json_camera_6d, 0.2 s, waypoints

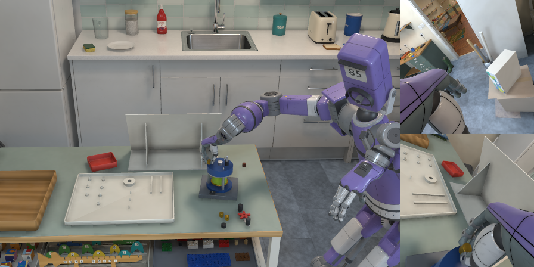R 38 114 1986, -2 88 47, -73 -33 59, 8, tips 12 36 123, 24 57 124, 5 59 124, -10 43 56. L 401 197 1293, -2 88 47, 83 -25 50, 96, tips 15 12 123, 21 -106 124, 4 -106 125, -13 -107 122. Base. Camera 1169, 2 -88 -47
{"right": {"position": [0.038, 0.114, 1.986], "rotation": [-0.678, 0.333, -0.655, -0.735, -0.330, 0.593], "gripper": 0.008, "thumb": [0.012, 0.036, 0.123], "index": [0.024, 0.057, 0.124], "middle": [0.005, 0.059, 0.124], "ring": [-0.010, 0.043, 0.056]}, "left": {"position": [0.401, 0.197, 1.293], "rotation": [-0.560, -0.395, 0.728, 0.828, -0.248, 0.503], "gripper": 0.096, "thumb": [0.015, 0.012, 0.123], "index": [0.021, -0.106, 0.124], "middle": [0.004, -0.106, 0.125], "ring": [-0.013, -0.107, 0.122]}, "base": [0.000, 0.000, 0.000]}

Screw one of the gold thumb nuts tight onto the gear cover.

{"right": {"position": [0.038, 0.114, 1.986], "rotation": [-0.681, 0.334, -0.652, -0.732, -0.329, 0.597], "gripper": 0.000, "thumb": [0.023, 0.052, 0.117], "index": [0.023, 0.052, 0.123], "middle": [0.006, 0.053, 0.121], "ring": [-0.010, 0.042, 0.055]}, "left": {"position": [0.400, 0.198, 1.293], "rotation": [-0.556, -0.396, 0.731, 0.831, -0.243, 0.501], "gripper": 0.096, "thumb": [0.015, 0.012, 0.123], "index": [0.021, -0.106, 0.124], "middle": [0.004, -0.106, 0.125], "ring": [-0.013, -0.107, 0.122]}, "base": [0.000, 0.000, 0.000]}
